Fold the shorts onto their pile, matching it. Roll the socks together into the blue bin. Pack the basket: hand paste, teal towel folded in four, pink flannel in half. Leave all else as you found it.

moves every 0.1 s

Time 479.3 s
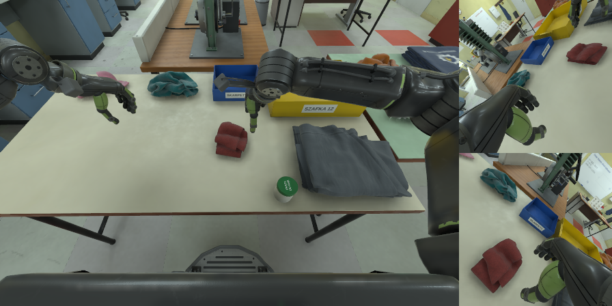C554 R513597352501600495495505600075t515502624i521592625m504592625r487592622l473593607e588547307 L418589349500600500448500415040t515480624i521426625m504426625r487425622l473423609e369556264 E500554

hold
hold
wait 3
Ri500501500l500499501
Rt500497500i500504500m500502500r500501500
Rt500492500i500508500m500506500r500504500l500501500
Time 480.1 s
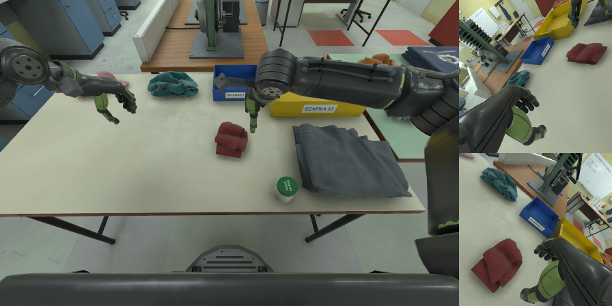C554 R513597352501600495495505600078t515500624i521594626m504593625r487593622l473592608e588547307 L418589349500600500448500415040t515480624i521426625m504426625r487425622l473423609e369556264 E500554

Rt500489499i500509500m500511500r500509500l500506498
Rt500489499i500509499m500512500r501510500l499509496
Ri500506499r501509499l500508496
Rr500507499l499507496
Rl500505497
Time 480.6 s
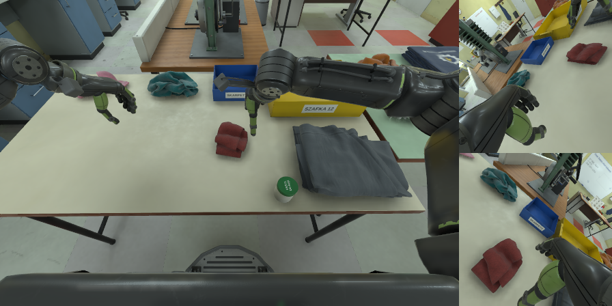C554 R513597352501600495495505600096t515488623i521605624m504606625r488606621l473601604e588547307 L418589349500600500448500415040t515480624i521426625m504426625r487425622l473423609e369556264 E500554

Rr500502500
R499499501500501500500t500515502i500490501m500490500r500488500l500490504
R495501505500503500500t500516502i500488501m500488500
R492502508501504500500t500515501i500487500m500489500r500488500l500489505
R491503509501504500500t500509500i500490500m500488500r500488500l499488501
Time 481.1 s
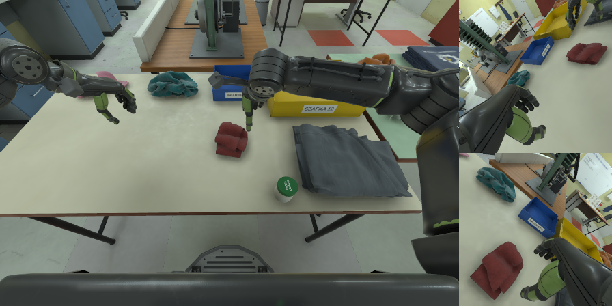C554 R510598355501600496500504600074t515504625i521591625m504594625r487594621l473588609e585547309 L418589349500600500448500415040t515480624i521426625m504426625r487425622l473423609e369556264 E500554

R491503509501504500500t500509500i500489500m500488500r500488500
R491505509501504500500t500511500i500488500m500488500r500488500l500498499
R491506509501505500500t500501500i500499500m500497500r500496500
R491506508501505500500t500503500i500499500m500499500r500496500l500501500e486500505
R492506508502505500500i500497500m500496500r500497500l500497500
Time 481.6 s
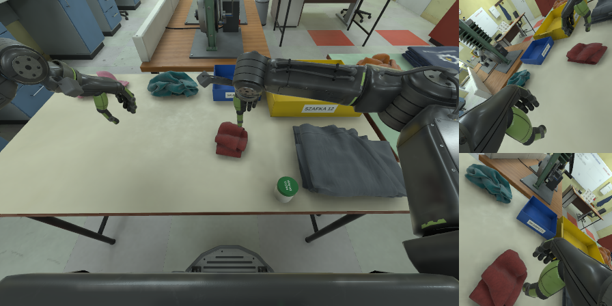C554 R505601360501600497508503600056t515512625i521583626m504583626r488581622l473583609e577548312 L418589349500600500448500415040t515480624i521426625m504426625r487425622l473423609e369556264 E500554

R492507508502505500500i500495500r500496500l500496500
R492509506501505501500t500503500i500496500m500495500
R493509505501505501500m500499500
R494509505501506500500t500508498i500496499m500498499
R494510504501506500500t500502500i500498500m500499500
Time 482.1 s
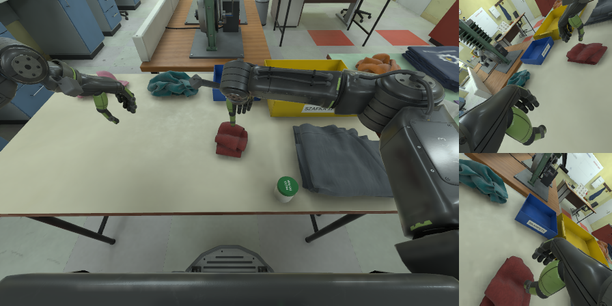C554 R501606364500600499518501598044t515518624i521576625m504578625r488578622l473580609e570551314 L418589349500600500448500415040t515480624i521426625m504426625r487425622l473423609e369556264 E500554

R495511503501505500500i499500500
R495512502501505500500i500502500
R496513501501505500500t500499500i500501500
R497513501500505500500
R499513501500504500500
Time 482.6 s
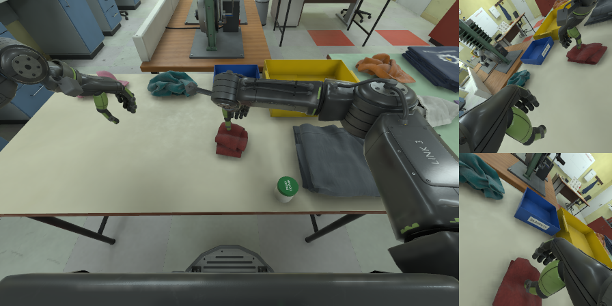C554 R498613366500600500528500596046t515517625i521577625m504577626r488578622l473580609e564555315 L418589349500600500448500415040t515480624i521426625m504426625r487425622l473423609e369556264 E500554

R500514499500502500500
R501513499
R501512499
R501511499e497504500
R501510499e497503500
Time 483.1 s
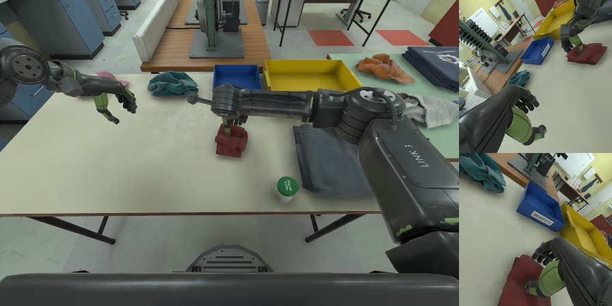C554 R498621365500600500528500596046t515516625i521577625m504577626r488578622l473580609e563560315 L418589349500600500448500415040t515480624i521426625m504426625r487425622l473423609e369556264 E500554

R501507500
R500504499
hold
hold
R501499499
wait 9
Rt501499499
hold
hold
hold
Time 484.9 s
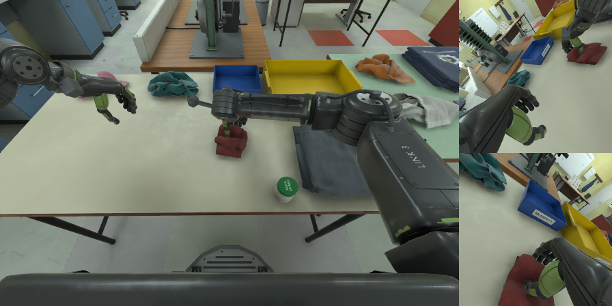C554 R498623365500600500528500596046t515516624i521577625m504577626r488578622l473580609e562561315 L418590349500600500448500415040t515480624i521426625m504426625r487425622l473423609e369556264 E500554

hold
Rt500500501
hold
Rt500501501
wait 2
Rt500504500i500498500m500498500r500493500l500494500
Rt500510498i500494499m500497499
Rt501517497i500491499m500495499l500494500
Rt501516497i500491499m500495499r500497500l500496500
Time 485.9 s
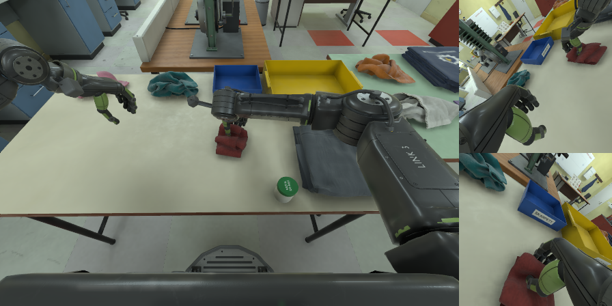C554 R498623365500600500528500596029t516528623i521570625m504573625r488571622l473574609e562561315 L418590349500600500448500415040t515480624i521426625m504426625r487425622l473423609e369556264 E500554

Rt501512497i500493499m500495499r500497500l500496500
Rt500506499i500495499m500495499r500495500l500495500
Rt500505499i500495499m500495499r500495500l500495500
Rt500502500i500497500m500496500r500496500
Rt500504499i500496500m500496500r500497500l500497500
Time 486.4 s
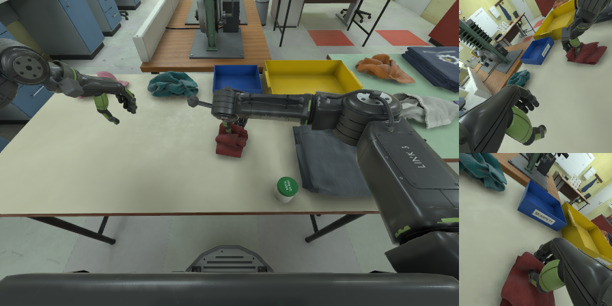C554 R498623365500600500528500596013t516537621i521563624m504566624r488565622l473567609e562561315 L418590349500600500448500415040t515480624i521426625m504426625r487425622l473423609e369556264 E500554

Rt500505499i500496500m500497500r500497500l500497500
Rt500506499i500495499m500496500r500497500l500497500
Rt500506499r500497500l500497500
Rt500506499i499495499m500496500r500497500l500497500
Rt500506498r500497500l500497500
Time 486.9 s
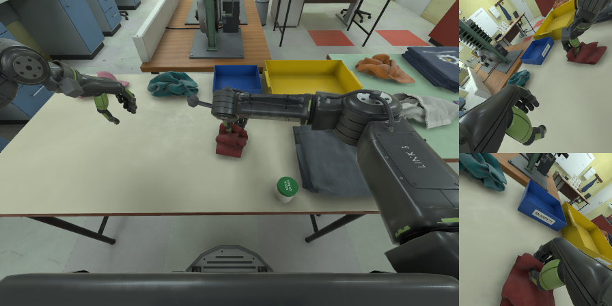C554 R498623365500600500528500596006t516540622i521561624m504562624r488561622l472562609e562561315 L418590349500600500448500415040t515480624i521426625m504426625r487425622l473423609e369556264 E500554

Rt500506498i500494499m500497500r500497500
Rt500507497m500496499r500497500l500498500
Ri500493498l500498500
Rt500508497r500498500
hold
Rl500499500
Rm500497499
hold
Rr500499500
Ri500493498
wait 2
Rm500497499
Rt500509497
Rl500499500
R501496499501501500500
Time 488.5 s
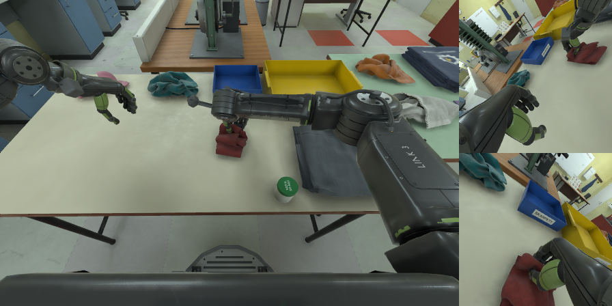C554 R498623365500600500528500596005t516540622i521560625m504560624r488557622l472558609e562561315 L418590349500600500448500415040t515480624i521426625m504426625r487425622l473423609e369556264 E500554

R501487497503501500500i499493498r500499500
R500479494504500499500
R501476491505500498500
R500475489506500499500t501510497i500492498m500496499
R500477486506500499500e500488501
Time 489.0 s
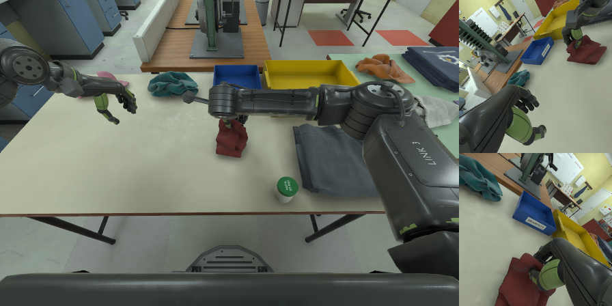C554 R498612362502600509529491595004t516540622i521560625m504560625r487556622l472558609e564556315 L418590349500600500448500415040t515480624i521426625m504426625r487425622l473423609e369556264 E500554

R499479483506501498500r500499500e499486501
R498482480506501498500i500491497r500498500l500499500
R497484477505501498500t500511496m500496498
R498487476505501498500
R499491479504501498500i499491497l500499500
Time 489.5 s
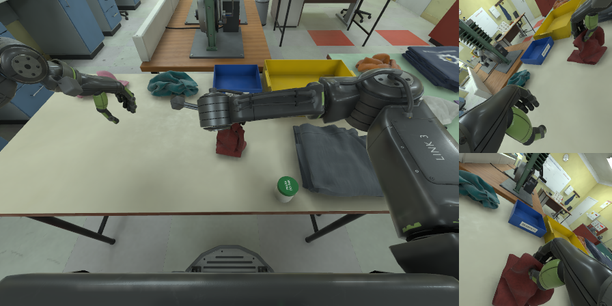C554 R496603351506598519530480593004t516540622i522560625m503559625r487555622l472557609e563551315 L418589349500600500448500415040t515480624i521426625m504426625r487425622l473423609e369556264 E500554

R500495488502500499500m501496499
R500498496
hold
hold
hold
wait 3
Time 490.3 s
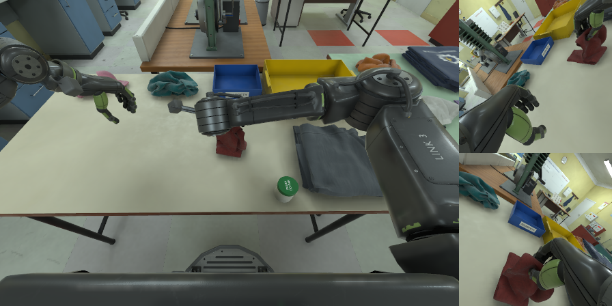C554 R496603350506598520530479593004t516540622i521560625m504559625r487555622l472556609e562551315 L418589349500600500448500415040t515480624i521426625m504426625r487425622l473423609e369556265 E500554

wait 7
B498501500
B488504500
B473509499
B460514498
B452517499
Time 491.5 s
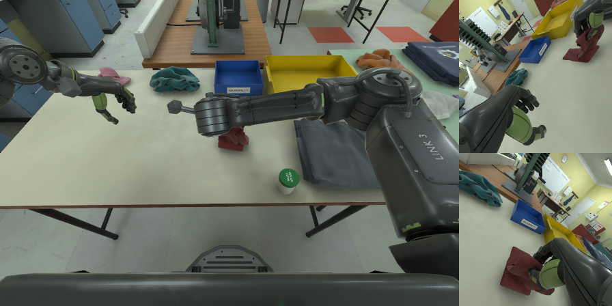C554 R496603348506598520530479593004t516540622i521560625m504559625r487555622l472556609e561550313 L418589348500600499448499415040t515480624i521426625m504426625r487425622l473423609e368556262 E500554

B450518499
B454517499
B465513499
B479507499
hold
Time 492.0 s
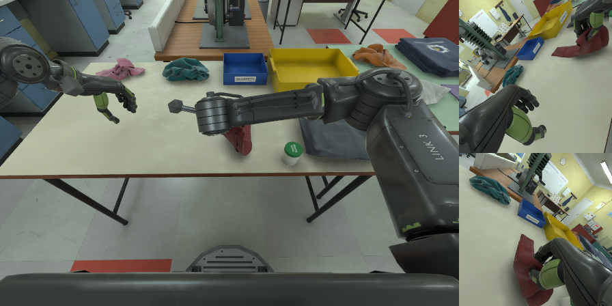C553 R497602351506598521530478593004t516540622i521560625m504559625r487555622l472556609e563551317 L419589350500600500448500415040t515480624i521426625m504426625r487425622l473423609e370556267 E500554

hold
hold
hold
hold
hold
